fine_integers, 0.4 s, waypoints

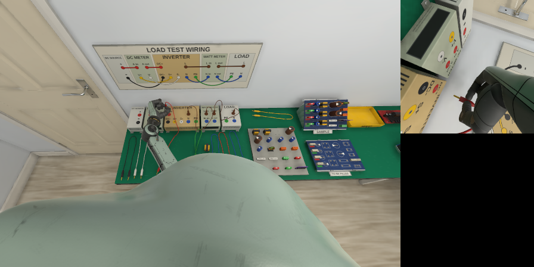R 618 365 143, 86 -39 -32, 41 91 0, 0, tips 24 44 128, 25 66 131, 8 55 76, -14 52 67. Base. Head 15 61. Camera 93 17 888, 46 12 -88, 26 -97 0
61764,36486,14268,4008,18653,-2818,0,2362,4395,12816,2466,6637,13058,818,5464,7567,-1363,5224,6705,0,0,0,2631,10722

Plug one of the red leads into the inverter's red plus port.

61998,36467,13867,3947,18589,-2718,0,2653,6469,11621,2961,4641,11569,820,5463,7579,-1362,5224,6758,-3,0,2,2653,10722
